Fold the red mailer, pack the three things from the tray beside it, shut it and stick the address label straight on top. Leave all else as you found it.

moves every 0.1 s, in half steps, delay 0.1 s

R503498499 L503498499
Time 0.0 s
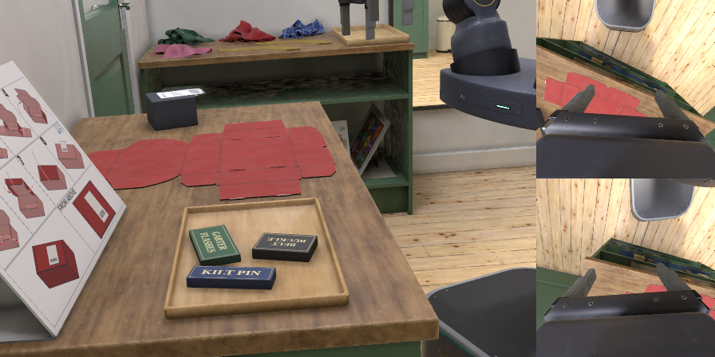C518 R553554685500600500538500408110e616456713 L558536594500600500538500408110e632458577

B504502495
B515506483
B529510466
R497500497 B542514450
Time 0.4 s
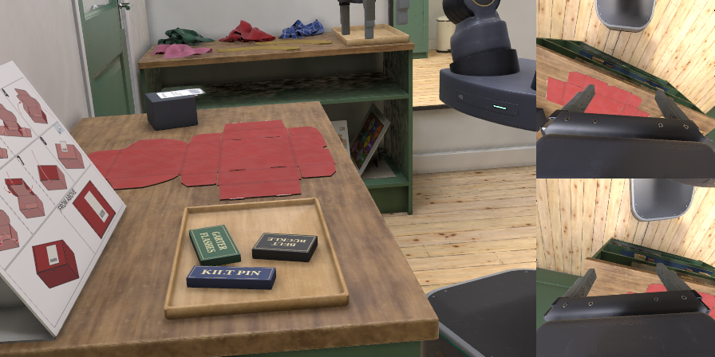C518 R552553686500600500535500406110e615456712 L554536595500600500535500406110e628458575

B550517440
B556519434
B556519435
B551518439
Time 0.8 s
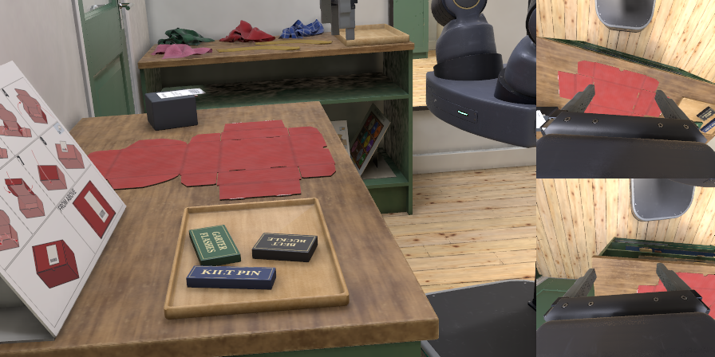C518 R543554689500600500518500402110e610456704 L528536599500600500518500402110e601458567

L504498502 B543515448
B532511462
B518506479
hold
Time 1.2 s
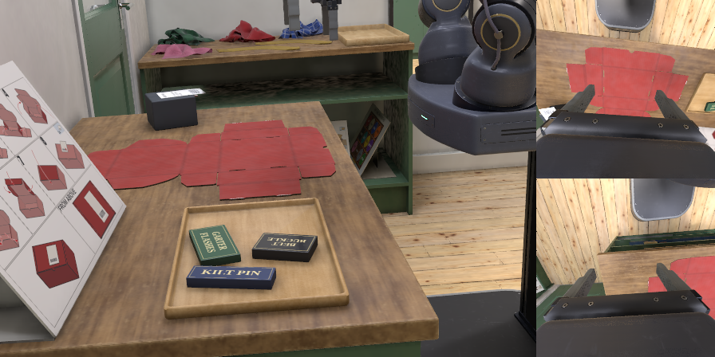C518 R537554693500600500504500400110e605456698 L509536606500600500504500400110e574458564

hold
hold
hold
hold
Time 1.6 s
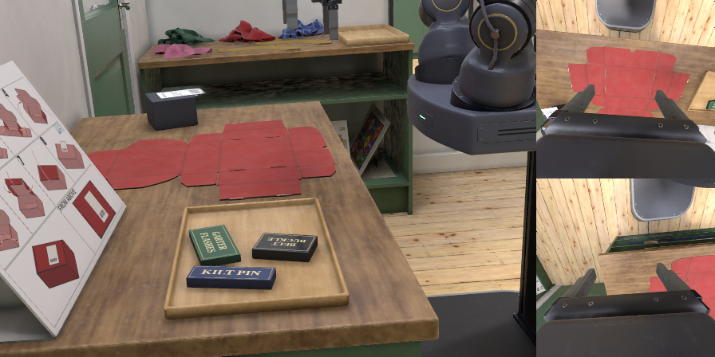C518 R537554694500600500504500400110e605456697 L509536606500600500504500400110e572458564

hold
hold
R465508482500500502460 L487528481500500500460
R426518466500500506500 L470556462
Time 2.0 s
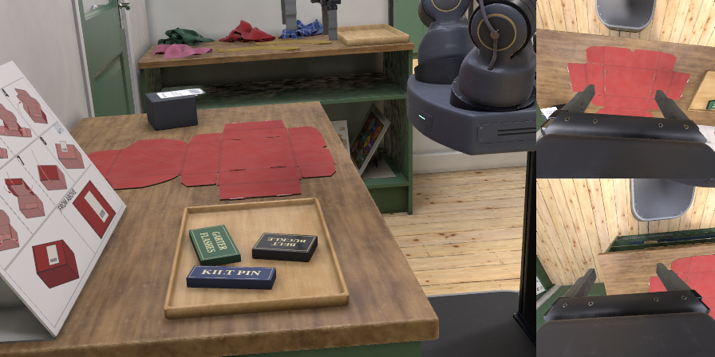C518 R536554693500600500504500400110e604456697 L509536606500600500504500400110e572458564

R407522457500500506500 L461570452
R409520457500500508500 L463568454
R411520457498500508500 L465570454
R412520459498500508500 L465568454
